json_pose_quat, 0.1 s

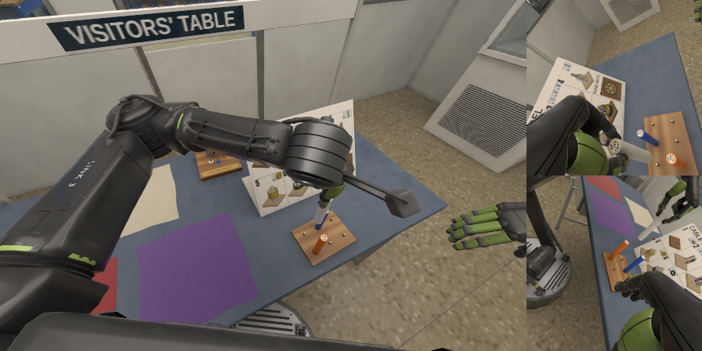R 280 -452 1001, 0 0 -100, 9 100 0, 96, tips 15 -12 123, 21 106 124, 4 106 125, -13 107 122, -28 104 102. L 340 -114 1056, -1 0 -100, -83 55 1, 7, tips 16 -30 124, 16 -60 125, 7 -45 63, -10 -43 56, -22 -42 51. Base. Head 5 50. Camera 99 3 1406, 64 6 -77, 9 -100 0
{"right": {"position": [0.280, -0.452, 1.001], "rotation": [0.001, -0.046, -0.999, -0.002], "gripper": 0.096, "thumb": [0.015, -0.012, 0.123], "index": [0.021, 0.106, 0.124], "middle": [0.004, 0.106, 0.125], "ring": [-0.013, 0.107, 0.122], "little": [-0.028, 0.104, 0.102]}, "left": {"position": [0.340, -0.114, 1.056], "rotation": [0.004, 0.474, -0.881, -0.001], "gripper": 0.007, "thumb": [0.016, -0.030, 0.124], "index": [0.016, -0.060, 0.125], "middle": [0.007, -0.045, 0.063], "ring": [-0.010, -0.043, 0.056], "little": [-0.022, -0.042, 0.051]}, "base": [0.000, 0.000, 0.000], "head": [0.087, 0.872]}

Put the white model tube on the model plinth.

{"right": {"rotation": [0.000, -0.046, -0.999, -0.001]}, "left": {"position": [0.341, -0.066, 1.055], "rotation": [0.004, 0.495, -0.869, -0.003], "gripper": 0.000, "thumb": [0.018, -0.046, 0.119], "index": [0.018, -0.044, 0.119], "middle": [0.007, -0.044, 0.063], "little": [-0.021, -0.042, 0.051]}, "head": [0.086, 0.872]}
